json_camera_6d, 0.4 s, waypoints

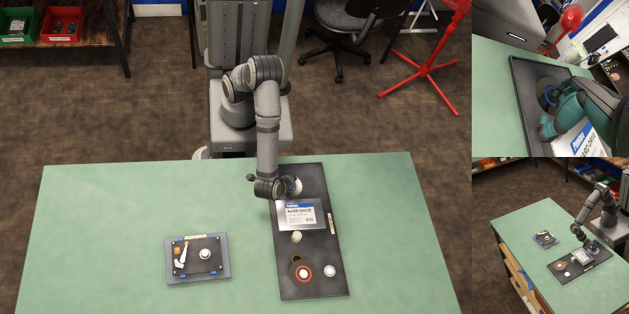R 155 113 1311, -3 50 87, 77 -55 34, 27, tips 13 12 91, 13 66 91, 5 37 63. Base. Camera 1190, 3 -50 -87
{"arm": {"position": [0.155, 0.113, 1.311], "rotation": [-0.642, -0.673, 0.367, 0.766, -0.545, 0.341], "gripper": 0.027, "thumb": [0.013, 0.012, 0.091], "index": [0.013, 0.066, 0.091], "middle": [0.005, 0.037, 0.063]}, "base": [0.000, 0.000, 0.000]}

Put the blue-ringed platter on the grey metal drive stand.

{"arm": {"position": [0.155, 0.114, 1.313], "rotation": [-0.641, -0.674, 0.368, 0.767, -0.544, 0.340], "gripper": 0.020, "thumb": [0.014, 0.017, 0.091], "index": [0.014, 0.061, 0.092], "middle": [0.005, 0.037, 0.062]}, "base": [0.000, 0.000, 0.000]}
